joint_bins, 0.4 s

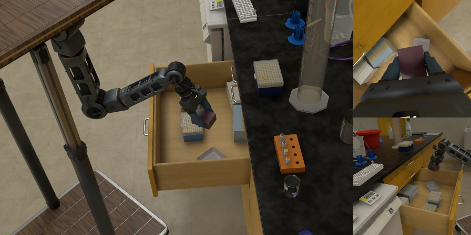R joints 73 -2 -25 121 -12 -92 -153, 579 -367 785, 15 -45 -88, -98 -20 -6, 63. Torso joints 366. Camera -342 -1262 2118, 46 53 -72, 69 -72 -9

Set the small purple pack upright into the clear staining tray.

124 144 133 63 111 157 180 164 128
